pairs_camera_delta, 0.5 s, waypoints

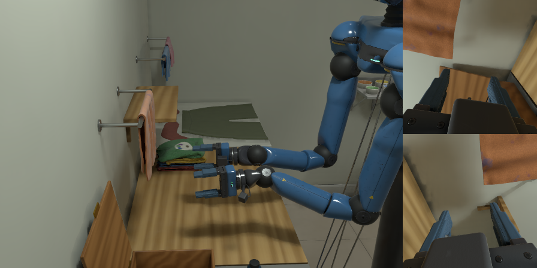R -18 89 1535, -100 4 7, -7 -92 -38, 65. L -10 166 1346, -99 11 -8, 7 92 39, 64. Base. Camera 901, -1 -92 -38

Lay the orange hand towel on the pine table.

R: position x=-65 y=-18 z=-14 rotation rx=-0.6 ry=-5.1 rz=+21.0 | L: position x=-66 y=-17 z=-17 rotation rx=-0.8 ry=-11.1 rz=+18.9 | base forward=+0 left=+0 turn_left=+0.0
